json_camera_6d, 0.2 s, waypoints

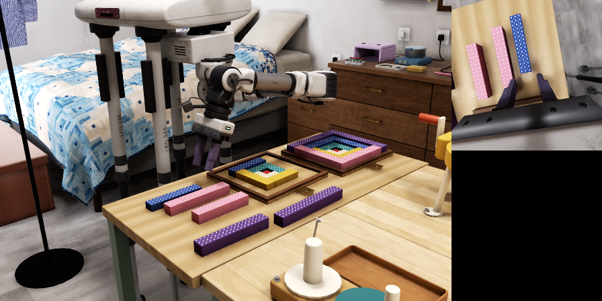R -58 33 1228, -26 96 10, -63 -25 73, 41. Camera 1391, -4 -94 -35
{"arm": {"position": [-0.058, 0.033, 1.228], "rotation": [-0.728, -0.129, -0.674, -0.633, -0.251, 0.732], "gripper": 0.041}}

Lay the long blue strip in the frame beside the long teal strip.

{"arm": {"position": [-0.099, 0.052, 1.198], "rotation": [-0.729, -0.138, -0.670, -0.629, -0.251, 0.736], "gripper": 0.041}}
